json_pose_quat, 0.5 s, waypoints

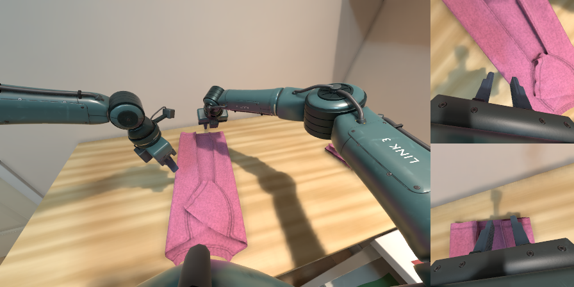R 696 -40 838, 57 5 -82, 11 -99 1, 33. L 454 99 860, 18 -22 -96, -76 -65 1, 33. Base. Camera 115 -8 1204, 78 -7 -63, -9 -100 0
{"right": {"position": [0.696, -0.040, 0.838], "rotation": [0.011, -0.953, -0.054, -0.298], "gripper": 0.033}, "left": {"position": [0.454, 0.099, 0.860], "rotation": [0.063, 0.898, -0.416, 0.129], "gripper": 0.033}, "base": [0.000, 0.000, 0.000]}

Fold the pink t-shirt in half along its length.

{"right": {"position": [0.695, -0.082, 0.832], "rotation": [0.041, -0.943, -0.149, -0.294]}, "left": {"position": [0.650, 0.089, 0.848], "rotation": [0.062, 0.938, -0.214, 0.267]}}
